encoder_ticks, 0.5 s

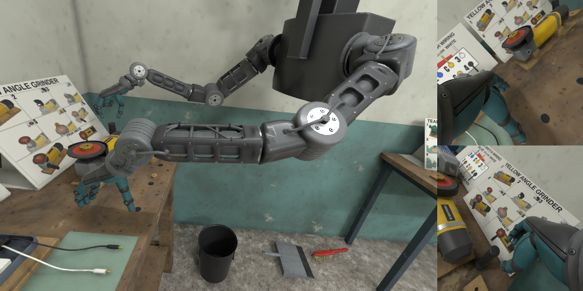R joints 36 19 -2 74 23 -67 -8, 712 -361 130, 12 0 -99, 99 7 12, 45, tips 15 17 124, 24 77 126, 7 76 125, -10 40 66. L joints 58 15 -54 48 61 -51 -19, 721 112 53, 0 1 -100, -78 62 1, 96, tips 15 12 123, 21 -106 124, 4 -106 125, -13 -107 122. Torso joints 452. Base. Camera 679 575 427, -43 -80 -43, -90 43 10
2461,2264,2026,2889,2308,1290,1958,45,15,17,124,24,77,126,7,76,125,-10,40,66,2705,2219,1432,2593,2743,1465,1835,96,15,12,123,21,-106,124,4,-106,125,-13,-107,122,452,0,0,2048

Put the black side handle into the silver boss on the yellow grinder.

2452,2254,2022,2888,2299,1302,1967,45,15,16,124,24,77,126,7,77,126,-10,40,66,2705,2220,1433,2594,2743,1465,1834,96,15,12,123,21,-106,124,4,-106,125,-13,-107,122,452,0,0,2048
